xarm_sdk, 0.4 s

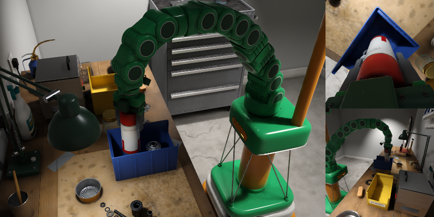R 718 241 196, 5 6 -100, 77 -64 0, 66. Camera 812 1074 898, -19 -77 -61, -97 25 -1
arm.set_servo_cartesian([717.6, 241.2, 195.7, 179.9, -4.4, 49.9])
arm.set_gripper_position(601)

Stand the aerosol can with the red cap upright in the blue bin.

arm.set_servo_cartesian([716.5, 240.4, 127.8, 179.9, -4.6, 49.9])
arm.set_gripper_position(547)
